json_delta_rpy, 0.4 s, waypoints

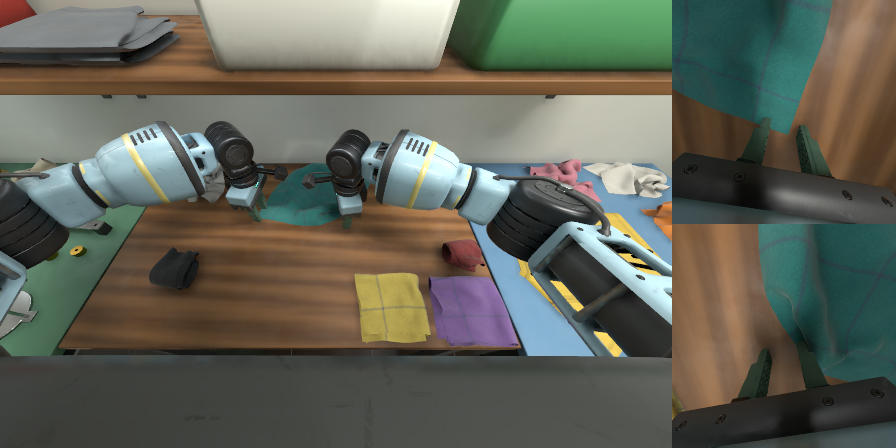R 558 -24 794, 4 0 -100, 99 17 4, 34. L 576 206 800, 3 0 -100, -99 15 -3, 34. Base. Head 0 54. Camera 197 0 1271, 58 0 -81, 0 -100 0

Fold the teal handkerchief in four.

{"right": {"position": {"x": 18.0, "y": 2.0, "z": 0.0}, "rotation": {"roll": 0.1, "pitch": -0.2, "yaw": 0.0}}, "left": {"position": {"x": 0.0, "y": 0.0, "z": -4.0}, "rotation": {"roll": 0.0, "pitch": -0.1, "yaw": 0.0}}, "base": {"forward": -0.8, "left": -0.2, "turn_left": 0.0}, "head": {"pan": -0.1, "tilt": -0.1}}
